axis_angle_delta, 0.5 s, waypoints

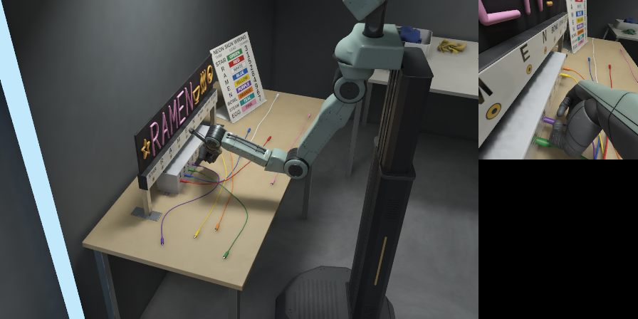R 658 -181 916, 48 6 -88, -30 -93 -23, 1, tips 22 42 129, 24 71 131, 8 52 89, -14 48 79. Base. Camera 323 1687 2305, 7 -81 -59, -100 -9 0

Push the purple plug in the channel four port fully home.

position: 0.9 -0.3 -1.8; rotation: -0.99 -0.11 -0.05 0.4; gripper: 0.1; thumb: 0.0 0.0 0.0; index: 0.0 -0.1 0.0; middle: 0.0 0.0 0.0; ring: 0.0 0.0 -0.1
